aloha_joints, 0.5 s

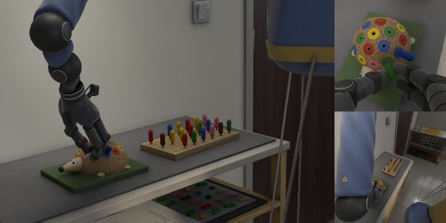R joints 93 9 -131 100 -76 -6 21, 659 -126 907, 3 -44 -90, -94 29 -17, 7, tips 0 -13 177, 15 14 178, -15 20 178. Torso joints 903. Base. Camera 55 1146 1357, 28 -93 -25, -96 -28 -3
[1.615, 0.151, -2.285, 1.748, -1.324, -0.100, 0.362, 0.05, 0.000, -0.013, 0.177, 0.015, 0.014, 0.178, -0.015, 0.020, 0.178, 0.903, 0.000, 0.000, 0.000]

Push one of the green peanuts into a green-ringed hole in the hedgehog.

[1.610, 0.154, -2.288, 1.742, -1.320, -0.106, 0.356, 0.00, 0.000, -0.004, 0.173, 0.015, -0.001, 0.172, -0.015, 0.020, 0.178, 0.903, 0.000, 0.000, 0.000]
